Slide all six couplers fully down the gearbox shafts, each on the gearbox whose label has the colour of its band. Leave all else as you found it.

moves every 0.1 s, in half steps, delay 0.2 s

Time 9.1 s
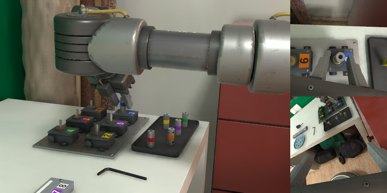C515 R628521492419559505530534589110e735510470 L490581524529579554588500452033e477524425

L504452495
L510436487500502500500
L527438466501508498500
L543456442503518497500
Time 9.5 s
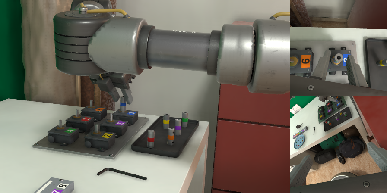C515 R628521492419559505530534589110e736510470 L490576524529579554588500452033e477524425

L558478422503526497500
L565494412504530495500
L570504405505532493500
L570508405505532493500e496502420
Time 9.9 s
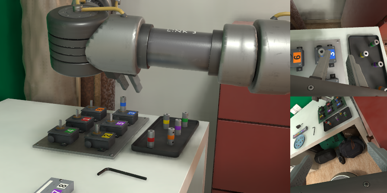C515 R628521492419558505530534589110e736510470 L497566514535578552582500443033e476522417

L565514412504528495500e501510431
L558522422504524495500e502510438
L550536432e506502440
L541544443e505502446
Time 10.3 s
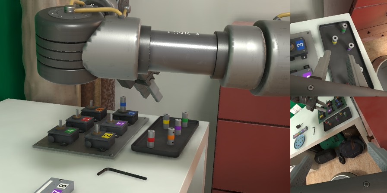C515 R628521492419558505530534589110e736510470 L511568496547575546569500428033e475522402

L530542460499502497500e504506465
L518528477
L508514490
hold
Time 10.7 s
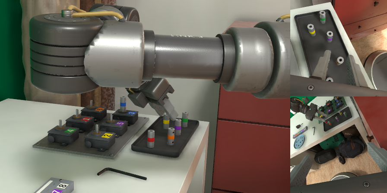C515 R628521492419559505530534589110e736510470 L519575485551574544565500424033e476524392

hold
hold
hold
L502512501
L506524502500500500497
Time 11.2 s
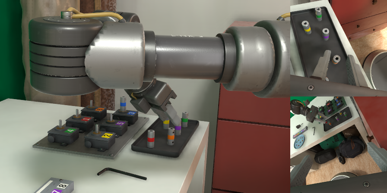C515 R628521492419559505530534589110e736510470 L520577483552574543564500424033e476524391

L506538502
L505546504
L503542503502500501497
L502532501
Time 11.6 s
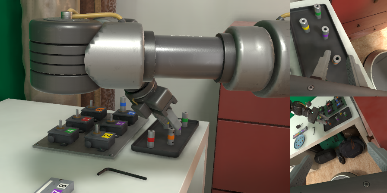C515 R628521492419559505530534589110e736510470 L521581484552574543564499423030e476524391

L500518500
hold
hold
L501500498500500500474
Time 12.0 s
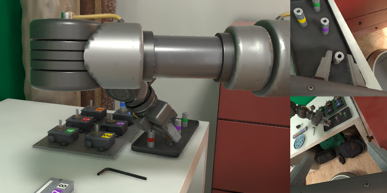C515 R628521492419559505530534589110e736510470 L521588484552573544564500423027e476524392

hold
hold
hold
L500498500
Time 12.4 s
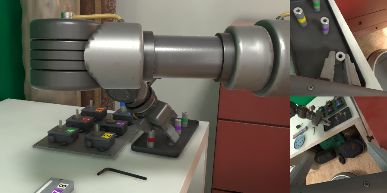C515 R628521492419559505530534589110e736510470 L521588484552573544564500423015e476524392

L500488500
L500474500
L499452502
L495434507e500498500
L476428522500498500500e496500514
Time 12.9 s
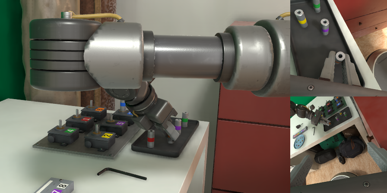C515 R628521492419559505530534589110e736510470 L521586484552573544564500423015e476524392

L454436542500494500500e497496529
L438460556500484500500e494498534
L431484562498474499500
L421494571500468500500
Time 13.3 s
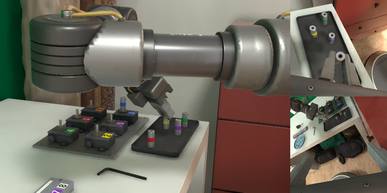C515 R628521492419558505530534589110e736509470 L517573488551573545566500425015e476523394

L414500572499470502500
L410500575501472503500
L409500579501472503500
L409502579502472501500
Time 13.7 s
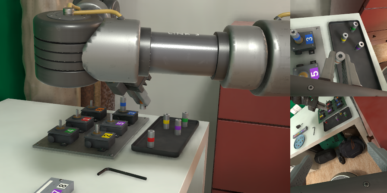C515 R628521492419559505530534589110e736510470 L501571501543574553578499438015e475523402

L412500576502472501500
L417500569499470502500
L427502561499472502500
L445502544501478503500
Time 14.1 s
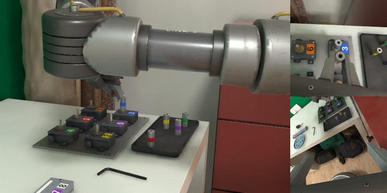C515 R628521492419559505530534589110e736510470 L484571517532573560588499453015e475523414

L461502531501482503500
L468502526
L470506524
L477512519
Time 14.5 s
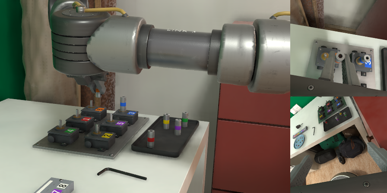C515 R628521492419559505530534589110e736510470 L472571526522574564595500468015e477523423

L486516512
L494510504
L499504502
hold
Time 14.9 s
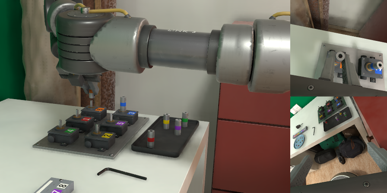C515 R628521492419559505530534589110e736510470 L467574530521574564595500469015e478524428

hold
hold
hold
L500500500500498500500
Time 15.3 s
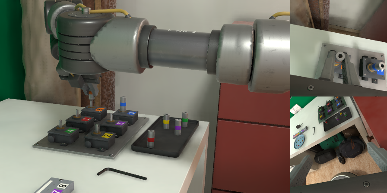C515 R628521492419559505530534589110e736510470 L467574530521574564595500469015e478524429

L500504500
L500508500
L500510500
L500510500
L501510498
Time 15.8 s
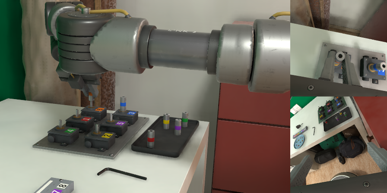C515 R628521492419559505530534589110e736510470 L467576530520574564595500470015e478524428

L501510498
L501510498
L501510498
L501510498
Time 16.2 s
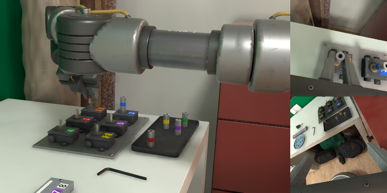C515 R628521492419559505530534589110e736510470 L467578531520574565595500470015e478525428

L501510498
L501510498
L501510498
L500508500
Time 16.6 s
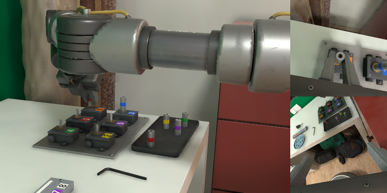C515 R628521492419559505530534589110e736510470 L467580531520574565595500470015e478525428

L501506498
hold
hold
L501504498498500499513
L501500498498500499517
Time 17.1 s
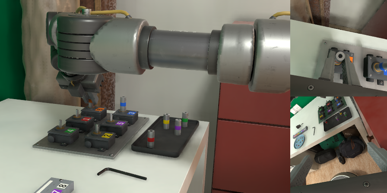C515 R628521492419558505530534589110e736510470 L467580531520573565595500470015e478525428

hold
hold
hold
L500498500
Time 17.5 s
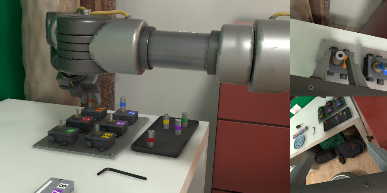C515 R628521492419559505530534589110e736510470 L467581530520574564595500470032e478525428

L500490500
L500476500
L502454501
L507434499
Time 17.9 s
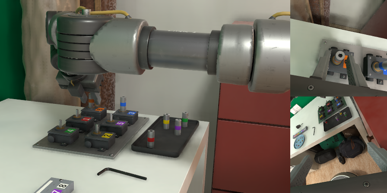C515 R628521492419559505530534589110e736510470 L467580530520574564595500470032e478525428

L524426488500502500500
L543428479500504500500
L551452476499516502500
L549476475499530502500
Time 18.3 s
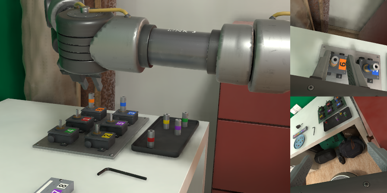C515 R628521492419559505530534589110e736510470 L469569530521574564595500470032e478523428

L555498473497538501500
L565504469498540499500
L574504462497540501500
L580502458497538501500
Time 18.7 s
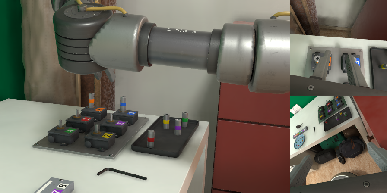C515 R628521492419559505530534589110e736510470 L479562525530574560589501455032e477522426

L583504457497538501500
L583506457498538499500
L583506457498538499500
L579504457497540501500
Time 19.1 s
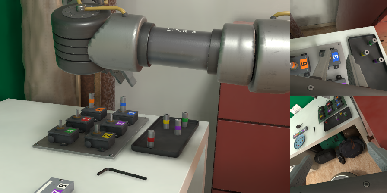C515 R628521492419559505530534589110e736510470 L495563517544576549574501433032e477522424

L565504464497540501500
L553506472498536499500
L557522472498526499500
L566538467500516500500
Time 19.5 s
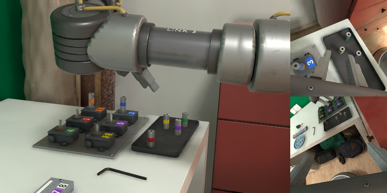C515 R628521492419559505530534589110e736510470 L509564509554577535554501416032e477522424

L560552466e493508471
L548556474
L530546486
L516534492
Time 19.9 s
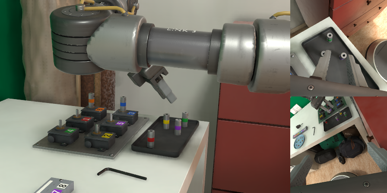C515 R628521492419558505530534589110e736510470 L521571503558577527542500409032e476523422

L509516495
L503504497500500500500
hold
hold
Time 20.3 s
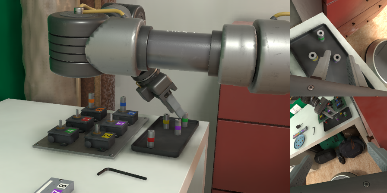C515 R628521492419559505530534589110e736510470 L526578501558577527542500409032e476524419

hold
L504510502
L506522502500500500497
L506536502
L505544504
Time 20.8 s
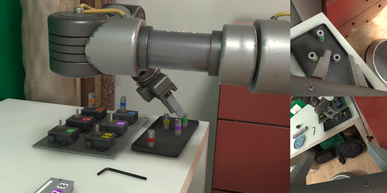C515 R628521492419559505530534589110e736510470 L526578501558577527542500409032e476524419

L504540502500500500497
L502530501
L500516500
hold
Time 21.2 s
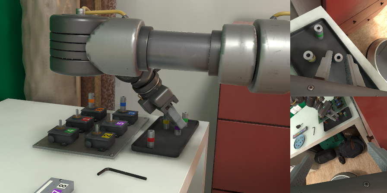C515 R628521492419559505530534589110e736510470 L527586501558577527542500409026e476524420

hold
L500500500500500500474
hold
hold
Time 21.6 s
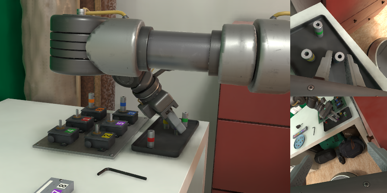C515 R628521492419559505530534589110e736510470 L527588501558577527542500409026e476525421

hold
L500498500
L500488500
L500474500
L498448499
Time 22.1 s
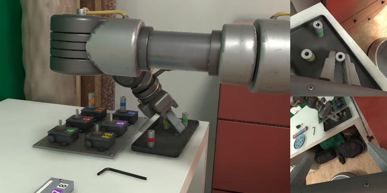C515 R628521492419559505530534589110e736510470 L527588501558577527542500409015e476525421

L492428499500498500500
L472428499500492500500
L455444499500486500500
L449466503500474500500
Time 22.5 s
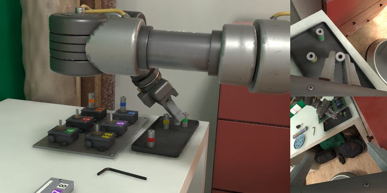C515 R628521492419559505530534589110e736510470 L526579501558577527543500409015e476524420

L454484502500466500500
L451494503500460500500
L445496501500460500500e497504455
L437498500500458500500e499506456
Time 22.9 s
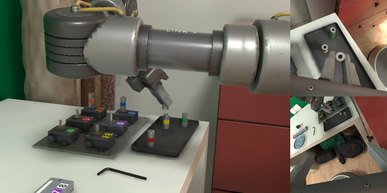C515 R628521492419559505530534589110e736510470 L517571502553577536557500418015e475523414

L433500500500460500500e499506461
L430500501500460500500
L431500499500460500500
L440498499502460501500
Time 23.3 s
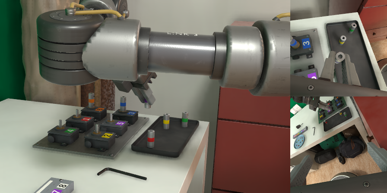C515 R628521492419558505530534589110e736510470 L505571502541577549577500436015e475523405

L451498499502460501500
L463500500500464500500
L470500500500468500500
L470504500499480502500
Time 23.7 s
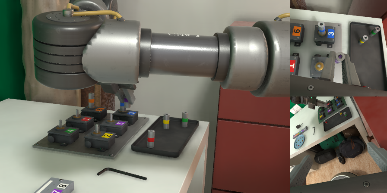C515 R628521492419559505530534589110e736510470 L492571502526576559592500460015e475523399

L466506499
L470512498
L481516499
L492512499
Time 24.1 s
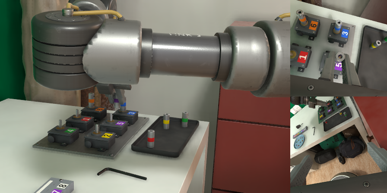C515 R628521492419558505530534589110e736510470 L486572502516577562597500474015e475523397

hold
hold
hold
hold
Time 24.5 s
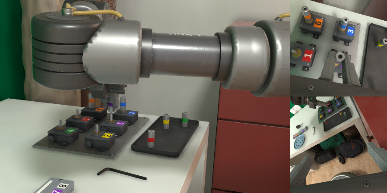C515 R628521492419559505530534589110e736510470 L483574502516577562597500474015e475523397

L500502500
L500506500
L501508498
L501510498e499506497
L501510498e499508497
L500510500
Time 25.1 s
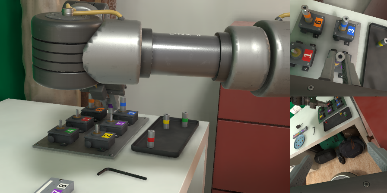C515 R628521492419559505530534589110e736510470 L483575502516577562597500474015e475523397

L501514498
L501512498
L501510498
L501510498
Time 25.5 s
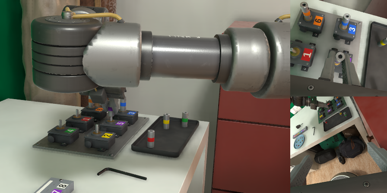C515 R628521492419559505530534589110e736510470 L483577502516577562597500474015e475524396

L501510498
L501510498
L501510498
L501508498
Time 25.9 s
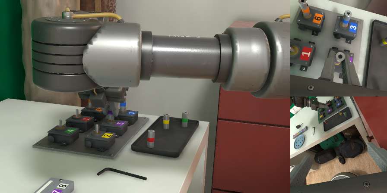C515 R628521492419559505530534589110e736510470 L483580502516577562597500474015e475524396

hold
L501506498
hold
hold
L501504498498502499513
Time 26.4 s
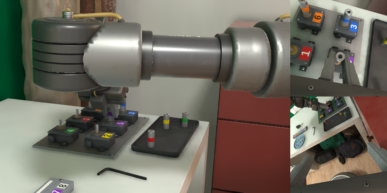C515 R628521492419558505530534589110e735510470 L483580502516576562597500474015e475524396

L501500498498502499517
hold
hold
hold
L500498500
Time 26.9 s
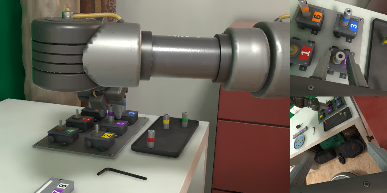C515 R628521492419559505530534589110e736510470 L483581501517577562596500474032e475524396

L500488500
L501476498
L506452496
L510436491
L521440481499510502500e499498493
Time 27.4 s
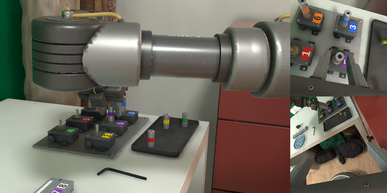C515 R628521492419559505530534589110e735510470 L483578501517577562596500474032e475524396

L535460469497522501500e499502491
L544480462497534501500
L546496458497538501500
L546504458496540500500
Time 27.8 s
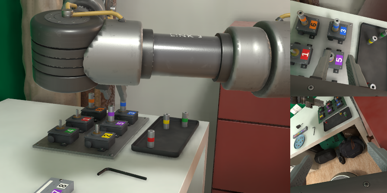C515 R628521492419558505530534589110e736510470 L487568498520577560595500467032e476523395

L544508458495538502500
L546514458497536503500
L546522456497530501500
L547534455498518499500
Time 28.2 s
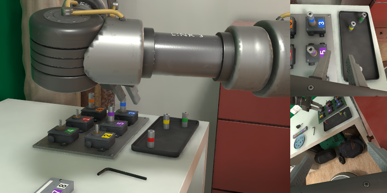C515 R628521492419559505530534589110e736510470 L496568489534579551583500444032e476522393

L544544456e509516463
L534540466
L521526481
L510514491
